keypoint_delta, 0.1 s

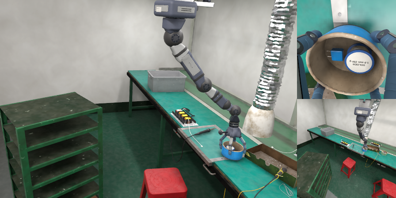R 581 798 1332, 4 98 -17, 49 13 86, 123, tips 0 -67 147, 65 0 147, 0 72 147, -73 0 148. Base. Camera 849, 2 34 94, 100 -6 0

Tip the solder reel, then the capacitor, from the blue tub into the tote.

R500473500509502514493498487t500514501i476500499m500477501r523500502 B500500500
